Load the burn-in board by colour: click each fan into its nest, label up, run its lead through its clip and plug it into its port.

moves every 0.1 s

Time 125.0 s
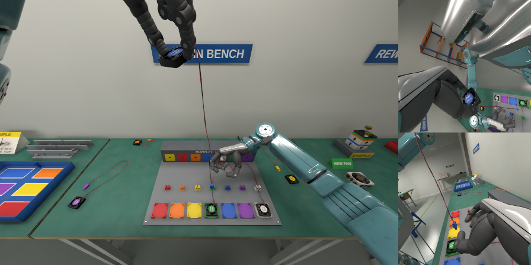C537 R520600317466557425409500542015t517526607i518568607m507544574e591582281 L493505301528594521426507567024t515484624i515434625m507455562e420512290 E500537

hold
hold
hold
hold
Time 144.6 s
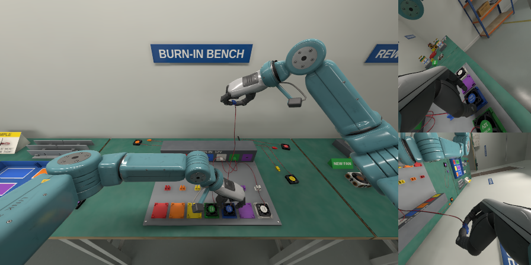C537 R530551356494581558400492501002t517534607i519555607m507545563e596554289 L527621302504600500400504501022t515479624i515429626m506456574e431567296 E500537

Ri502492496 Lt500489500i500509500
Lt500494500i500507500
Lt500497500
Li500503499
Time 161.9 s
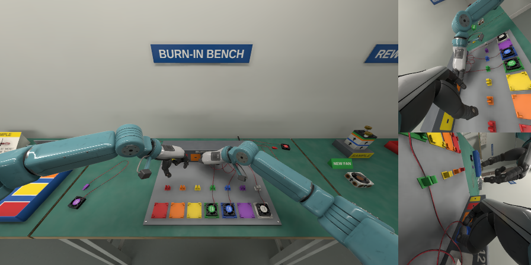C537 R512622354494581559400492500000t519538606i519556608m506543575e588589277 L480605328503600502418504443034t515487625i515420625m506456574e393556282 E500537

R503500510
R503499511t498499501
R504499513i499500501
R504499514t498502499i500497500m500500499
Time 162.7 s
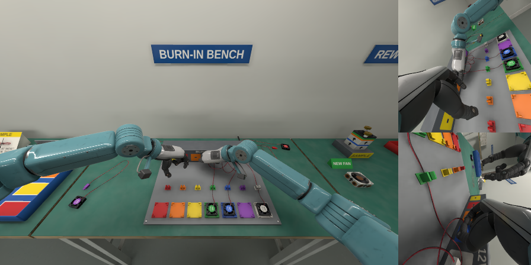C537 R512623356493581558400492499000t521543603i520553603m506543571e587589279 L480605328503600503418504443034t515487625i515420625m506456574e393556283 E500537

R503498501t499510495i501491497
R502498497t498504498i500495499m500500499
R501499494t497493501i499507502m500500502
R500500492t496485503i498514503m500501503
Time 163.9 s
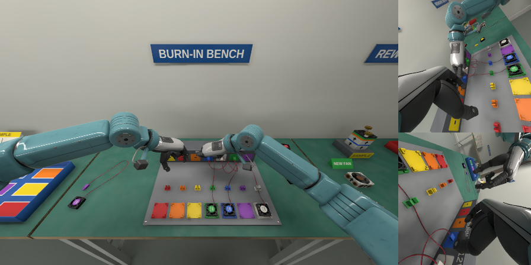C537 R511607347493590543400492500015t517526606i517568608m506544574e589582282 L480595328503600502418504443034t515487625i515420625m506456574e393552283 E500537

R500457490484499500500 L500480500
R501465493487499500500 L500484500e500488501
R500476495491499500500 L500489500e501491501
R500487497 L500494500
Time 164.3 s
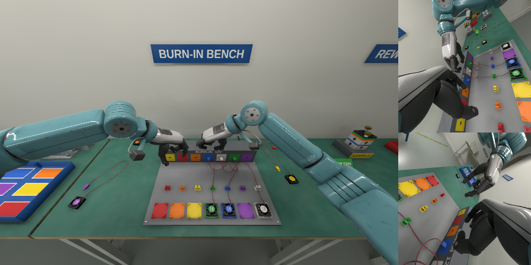C537 R511592343493596525400492500015t517526606i517567608m506544574e587573288 L480589328503600502418504443034t515487625i515420625m506456574e393548283 E500537

R500496499
hold
hold
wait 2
R499501500
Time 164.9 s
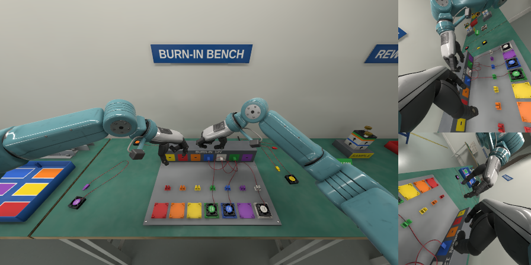C537 R511591343493597525400492500015t517526606i517567608m506544574e587573289 L480588328503600502418504443034t515487625i515420625m506456574e393548283 E500537

hold
hold
hold
B501502504
B504507515
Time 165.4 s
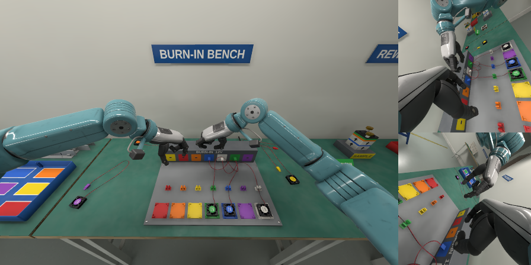C537 R511591343492597525400492500015t517526606i517567608m506544574e587573288 L480588328503600502418504443034t515487625i515420625m506456574e393548284 E500537

B509513530
B513520545
B516525557
B517529565
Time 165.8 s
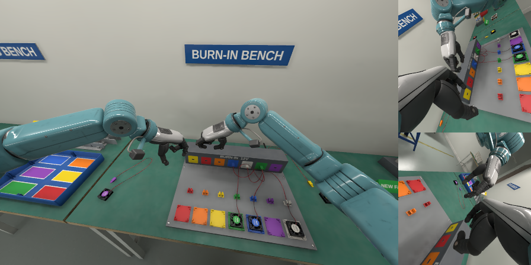C537 R511592343492597525400492500015t517526606i517567608m506544574e590573285 L480588328503600502418504443034t515487625i515420625m506456574e396548285 E500537

B518530568
B518530567
B517528563
B515524555
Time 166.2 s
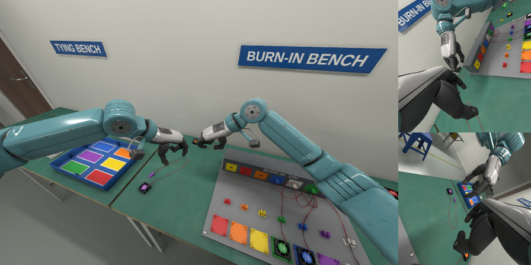C537 R511592343493597525400492500015t517526606i517567608m506544574e590573286 L480588328503600502418504443034t515487625i515420625m506456574e396548284 E500537

B511519543
B508513529
B504506513
hold
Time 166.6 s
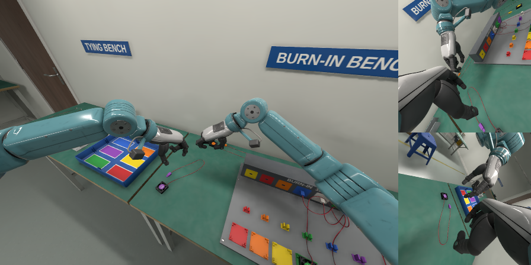C537 R511592343493597525400493500015t517526606i517567608m506544574e587573288 L480588328503600502418504443034t515487625i515420625m506456574e393548283 E500537

R502500500
hold
hold
hold
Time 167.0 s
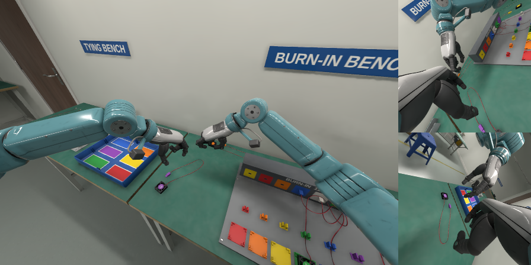C537 R511592343493597525400492500015t517526606i517567608m506544574e586573289 L480588328503600502418504443034t515487625i515420625m506456574e393548283 E500537

hold
R504499496498501500500 L493503499500498500500
R508499492495502500500 L484508498500496500500
R514498486491504500500 L473514496500493500500
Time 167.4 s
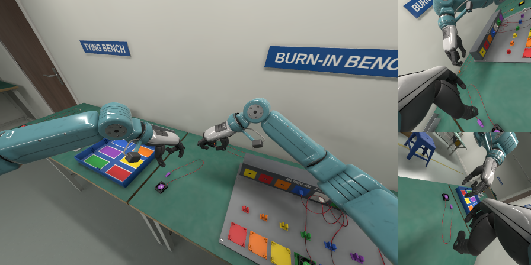C537 R514591340493598520400492503015t517526606i517567608m506544574e588573288 L475590327503600502420504440034t515487625i515420625m506456574e391549281 E500537

R520497481488506500500 L466521494500491500500
R523496478486507500500 L468530495500489500500
R524496477485507500500 L474538496500488500500
R524497478484506501500 L483544498500488500500
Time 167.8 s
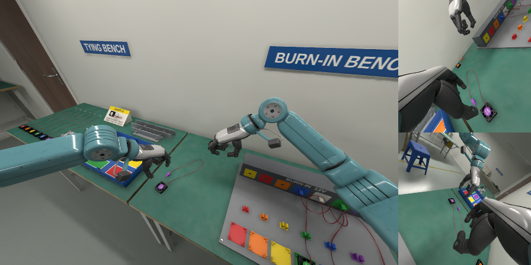C537 R523590330494600501401494514015t517526606i517567608m506544574e595573284 L463604326503600503431504427034t515487625i515420625m506456574e382554272 E500537

R523497479486506501500 L489545498500489500500
R517498484489505501500 L494536499500492500500
R511499490493503501500 L496523499500495500500e501507498
R505500495496501500500 L498512500
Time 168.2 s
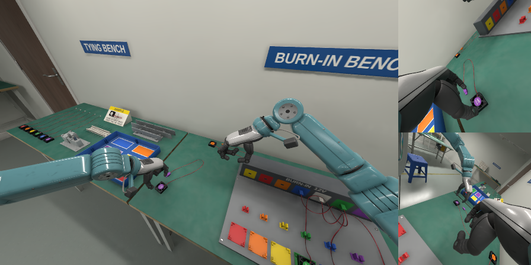C537 R530589324492599487402494521015t517526606i517567608m506544574e601573280 L460618325502600503439504421034t515487625i515420625m506456574e381560269 E500537

R502500498 L499503500500499501500
hold
L501500500500500500500
hold
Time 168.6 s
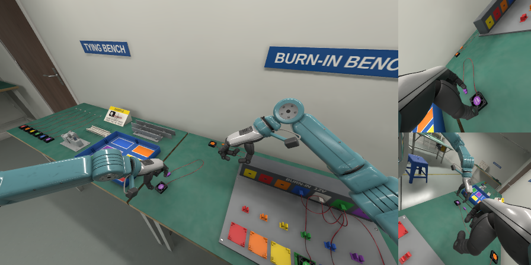C537 R530589324492599486402495521015t517526606i517567608m506544574e601573280 L460618325502600503440504420034t515487625i515420625m506456574e382560269 E500537

L500500500
hold
R500500501498501501500 L500504500
R500500501495503501500 L500509500500499500500
R500501502491505502500 L500515500500498500500
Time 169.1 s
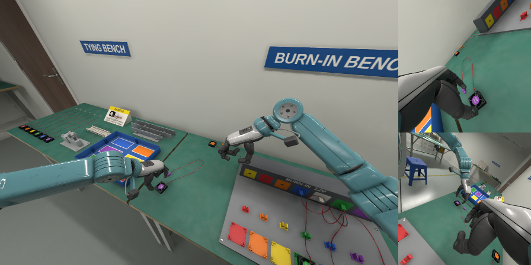C537 R530589324491598482403495524015t517526606i517567608m506544574e601573280 L460621325502600503440504420034t515487625i515420625m506456574e382561269 E500537

R501501502487506503500 L501518500
R501501502485507503500 L501518501500499500500
R501500502486507503500 L500516501
R501500502490505503500 L500511500
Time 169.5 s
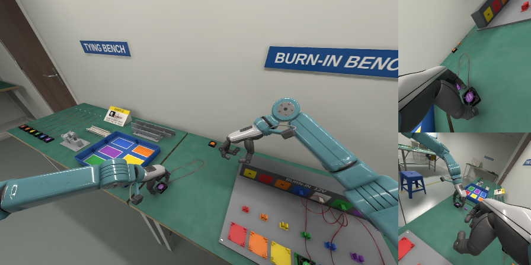C537 R530589324483592464406497534015t517526606i517567608m506544574e599574281 L460628325502600503441503419034t515487625i515420625m506456574e383565269 E500537

R500500501493504502500 L500507500
hold
hold
hold
Lt500496499i499502500
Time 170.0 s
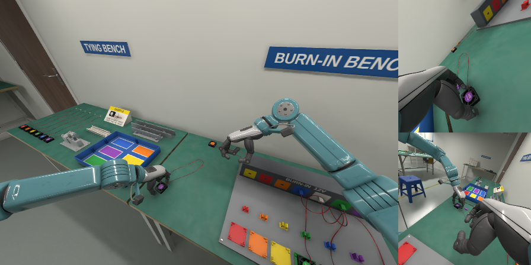C537 R530589324481590460407497537015t517526606i517567608m506544574e599574282 L461628326502600503441503419035t515488625i515420625m506456574e383566269 E500537

Lt500494499i499505500
Lt500494500i500505500
Li500505500
Li500505500
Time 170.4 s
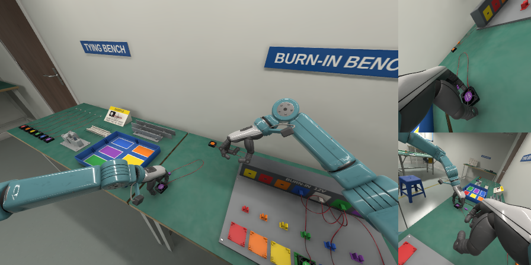C537 R530589324481590460407497537015t517526606i517567608m506544574e599574282 L461628325502600502441503419031t515487625i515426625m506456574e383566269 E500537

Li500505500
Lt500499500i500505500
Li500505500
Li500505500
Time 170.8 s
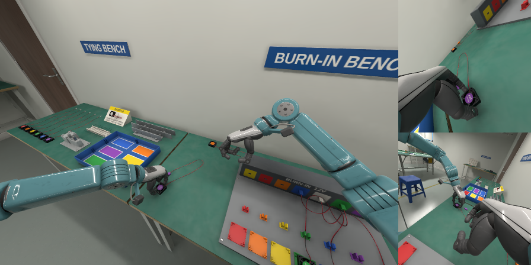C537 R530589324481590460407497537015t517526606i517567608m506544574e599574282 L461628325502600502441503419029t515487625i515432625m506456574e383566269 E500537

Li500505500
Li500505500
Li500505500
Lt501494499i501503499
Lt501490499i501506498m500500497
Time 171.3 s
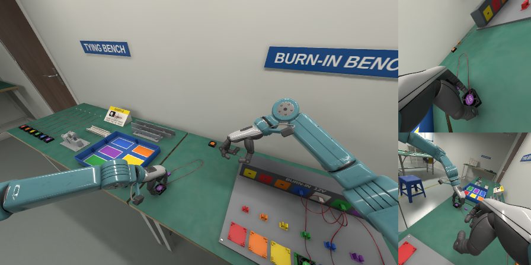C537 R530589324481590460407497537015t517526606i517567608m506544574e599574282 L461628326502600503442503419027t515488624i515436626m506456574e383566269 E500537

Lt501486499i501509497
R500501501499500501500 L500501500t501487499m500500497
R500501501498501501500 L500499500t501486499i501509498m500500497
R500501501497502501500 L500494500m500500497
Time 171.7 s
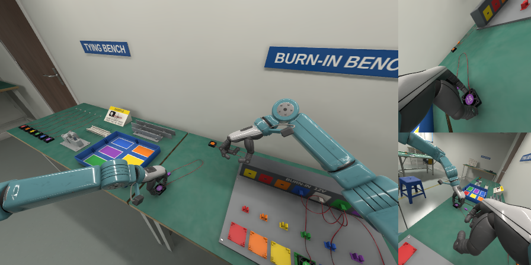C537 R530589324480589459407497537015t517526606i517567608m506544574e599574282 L460628325502600502441503419025t515486624i515436625m506456571e383566269 E500537

R501500500495502502500 L500487500i502510497m500500497
R501500500494503502500 L500477500m500500497
R501501501493504502500 L500469500
R500501501493504503500 L500461500501501499500m500500497
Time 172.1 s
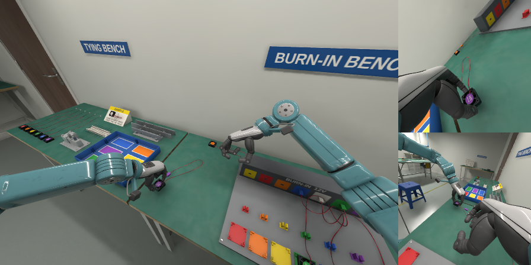C537 R530589324476585453409497542015t517526606i517567608m506544574e598575281 L460619325502600503442504419025t515485625i516435625m507456567e382562269 E500537

R501501501493504503500 L500455500502502499500e494478500
R501501501493504503500 L499450500502503499500m500500497
R501501500493504503500 L500447500501503498500
R501501500493504503500 L500446500501503498500
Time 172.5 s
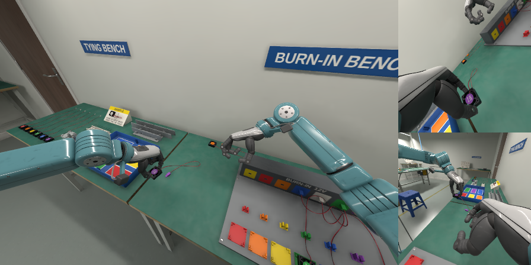C537 R530589324469578446412498547015t517526606i517567608m506544574e598576281 L460598325504600506439507421025t515485625i516435625m507456564e379553268 E500537

R501501501493504503500 L500445500502503498500
R501501501493504503500 L500445500502503498500
R500501501493504503500 L500446500502503499500e501477502
R500501500493504504500 L500446500502503499500
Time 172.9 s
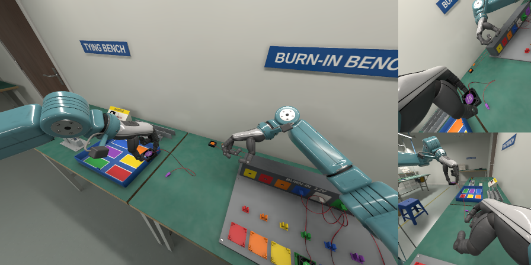C537 R530589324462571440415499552015t517526606i517567608m506544574e598578280 L460575325507599508436511424025t515485625i516435625m507456563e379544269 E500537

R501501500494504504500 L501446500502503498500
R501501501494504504500 L501446499501503498500
R501501501493504504500 L502446499501503498500
R499503500494503503500 L504446498502502498500
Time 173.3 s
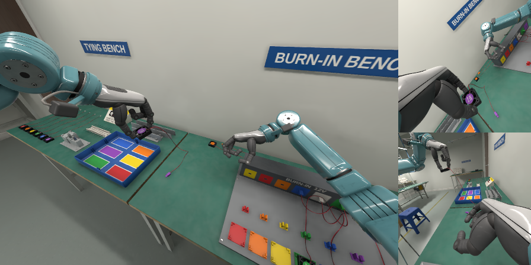C537 R530589324455562436418500558015t517526606i517567608m506544574e598580279 L461552325510599510433514428025t515485625i516435625m507456563e381536271 E500537

R498506500496502503500 L505446497502502498500e511476508
R496508500497502502500 L506446497502503498500e512475508
R494511500 L507447497502503499500e514476508
R492513500 L510451496502503499500e516475508
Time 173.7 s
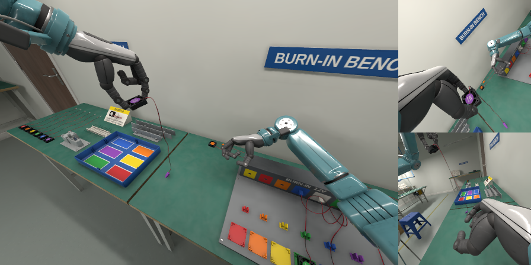C537 R528592324451558435420500560015t517526606i517567608m506544574e597582278 L464529324513598513430518431025t515485625i516435625m507456563e386526274 E500537

R492514500 L514455494502503498500
R492513500 L522462490502503498500
R492514499 L530471485502503498500
R492513500 L538479482502502498500
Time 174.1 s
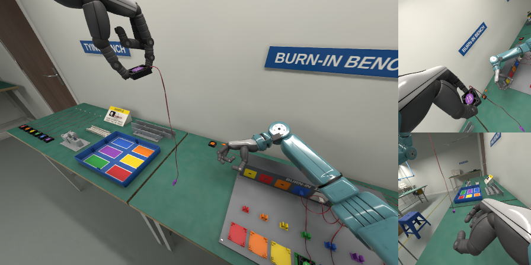C537 R525598324451558434420500560015t517526606i517567608m506544574e595584277 L473512319516598515428522435025t515485625i516435625m507456563e394516278 E500537

R494511500 L542485481502502498500
R496507500 L539489483501502498500
R497504500 L533491485501502498500e518486504
L523494489501502499500e512489501
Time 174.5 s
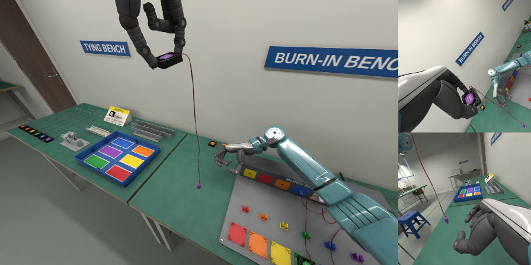C537 R523602324451558434420500560015t517526606i517567608m506544574e593586277 L489507312519597516426525437025t515485625i516435625m507456563e404509281 E500537

R499501500 L514497493
L507498497
L502500500500500499500
L500500500
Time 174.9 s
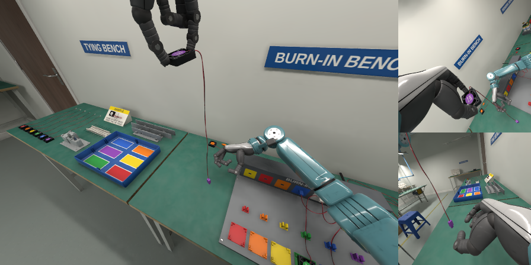C537 R523602324451558435420500560015t517526606i517567608m506544574e593586277 L493506310519597517426526438025t515485625i516435625m507456563e406507281 E500537

hold
L500500500
hold
R501499500
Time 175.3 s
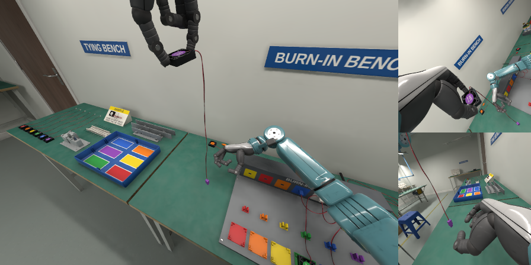C537 R523602324451558435420500560015t517526606i517567608m506544574e593586277 L493506310520597517426526438025t515485625i516435625m507456563e406507281 E500537

hold
hold
hold
hold
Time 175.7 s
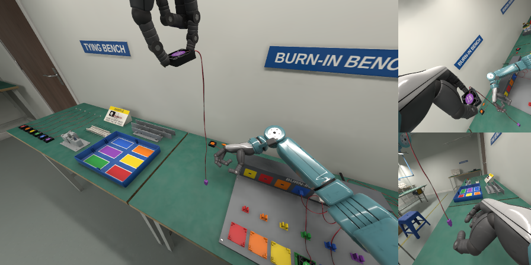C537 R523602324451558435420500560015t517526606i517567608m506544574e594586277 L493506310520597517426526438025t515485625i516435625m507456563e406507281 E500537

hold
hold
hold
hold
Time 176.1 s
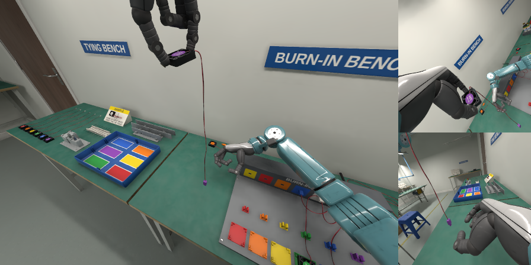C537 R523602324451558435420500560015t517526606i517567608m506544574e594586277 L493506310520597517426526438025t515485625i516435625m507456563e406507281 E500537

hold
hold
hold
hold
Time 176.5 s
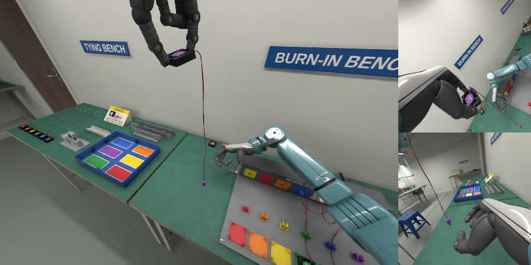C537 R523602324451558435420500560015t517526606i517567608m506544574e594586277 L493506310520597517426526438025t515485625i516435625m507456563e406507281 E500537

hold
hold
hold
hold
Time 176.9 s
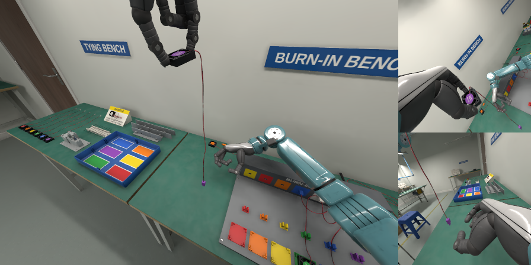C537 R523602324451558435420500560015t517526606i517567608m506544574e594586277 L493506310520597517426526438025t515485625i516435625m507456563e406507281 E500537

hold
hold
hold
hold
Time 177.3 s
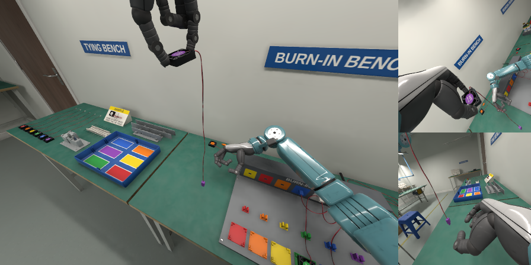C537 R523602324451558435420500560015t517526606i517567608m506544574e594586277 L493506310520597517426526438025t515485625i516435625m507456563e406507281 E500537

hold
hold
hold
hold
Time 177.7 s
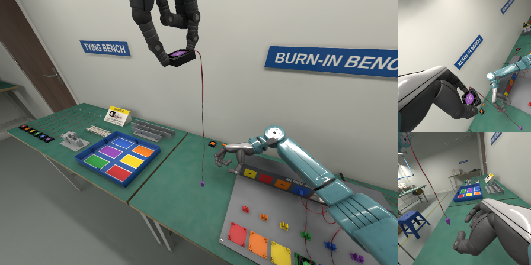C537 R523602324451558435420500560015t517526606i517567608m506544574e594586277 L493506310520597517426526438025t515485625i516435625m507456563e406507281 E500537

hold
R495502498500498500500
R488504497500496500500
R479507495500493499500
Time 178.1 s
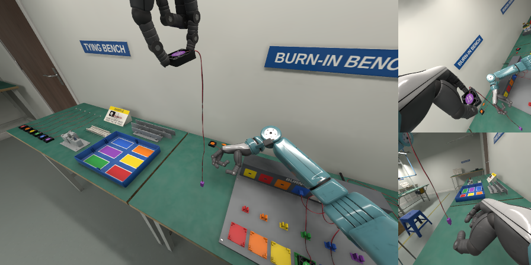C537 R520603323454558433417500556015t517526606i517567608m506544574e592586278 L493506310520597517426526438025t515485625i516435625m507456563e406507281 E500537

R472510493501490499500
R468511492501489499500
R469511492501489498500e475496513
R477508494501492498500
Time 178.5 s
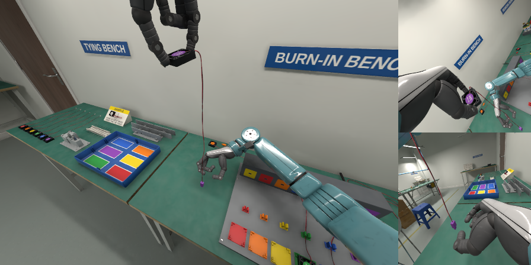C537 R507607319467560427410502543015t517526606i517567608m506544574e581586283 L493506310520597517426526438025t515485625i516435625m507456563e406507281 E500537

R485505496501495499500
R493503498500497500500
R497501499
hold
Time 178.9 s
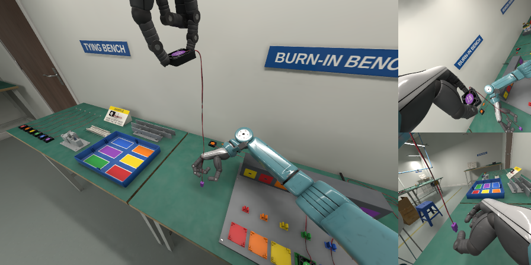C537 R505608319469560426408502539015t517526606i517567608m506544574e577585285 L493506310520597517426526438025t515485625i516435625m507456563e406507281 E500537

hold
R499500497
R498500493
R497500488
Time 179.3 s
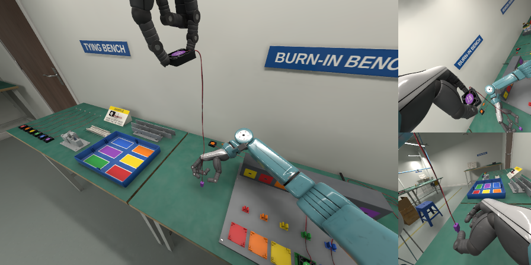C537 R504608317469560426408502539015t517526606i517567608m506544574e578586284 L493506310520597517426526438025t515485625i516435625m507456563e406507281 E500537

R496500485
R496500488
R497500492
hold
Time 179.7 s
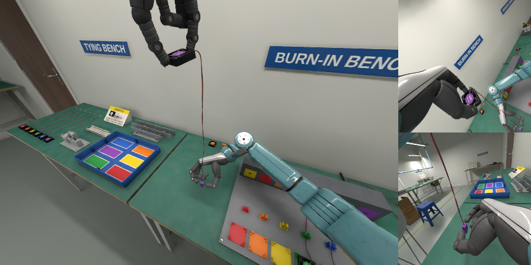C537 R502608312469560426408502539015t517526606i517567608m506544574e580588281 L493506310520597517426526438025t515485625i516435625m507456563e406507281 E500537

R500500499
hold
Rt500505500i500495500
hold
Ri500495500
